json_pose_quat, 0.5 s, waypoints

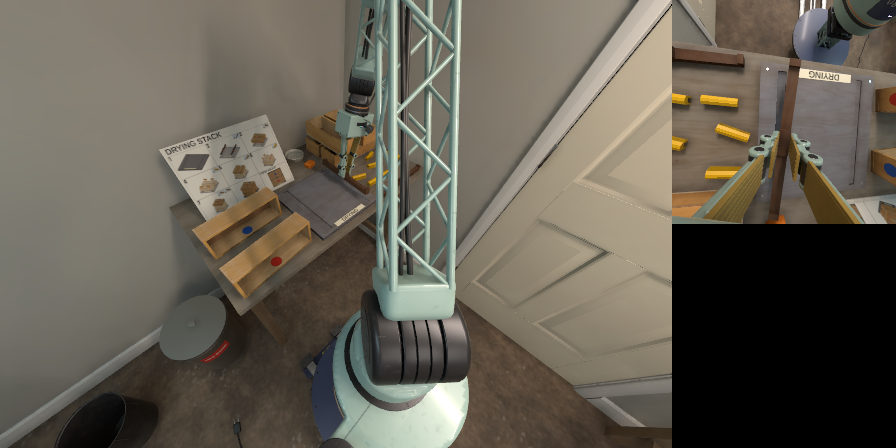R 594 -433 96, -2 22 -98, 9 97 22, 19. Base. Camera 36 156 690, 47 -45 -76, -69 -72 0
{"arm": {"position": [0.594, -0.433, 0.096], "rotation": [0.013, -0.046, -0.993, -0.110], "gripper": 0.019}, "base": [0.000, 0.000, 0.000]}

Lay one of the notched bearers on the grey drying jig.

{"arm": {"position": [0.595, -0.432, 0.065], "rotation": [0.009, -0.006, -0.994, -0.111], "gripper": 0.009}}
